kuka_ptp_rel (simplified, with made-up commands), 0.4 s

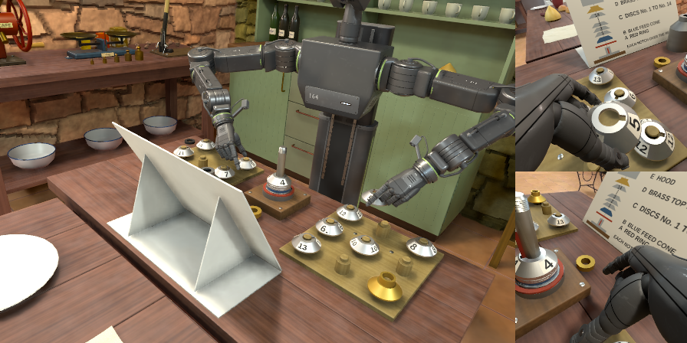R joints 74 63 -90 116 80 -33 42, 472 -120 863, -20 49 -85, 93 37 0, 58, tips 12 -9 104, 13 86 105, 6 37 61, -8 33 54, -18 33 49. L joints 89 86 -106 113 115 -33 2, 447 285 874, -14 -51 -85, -96 27 0, 45, tips 13 0 105, 13 -78 106, 5 -38 53, -8 -34 48, -18 -35 43. Torso joints 649. Base. Camera 1342 441 1346, -78 -45 -45, -53 84 8

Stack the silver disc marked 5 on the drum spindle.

R: PTP_REL {A1 -7.48, A2 3.96, A3 0.31, A4 -7.02, A5 18.35, A6 3.12, A7 -27.41}
R: GRIP(58.4)
R: SET_ring({ring_x 0.5, ring_y 0.1, ring_z 1.1})
L: PTP_REL {A1 3.84, A2 -13.42, A3 3.19, A4 -1.24, A5 4.26, A6 -7.28, A7 -1.30}
L: GRIP(29.9)
L: SET_ring({ring_x 0.1, ring_y -0.9, ring_z -0.9})
SET_torso({t1 1.5})
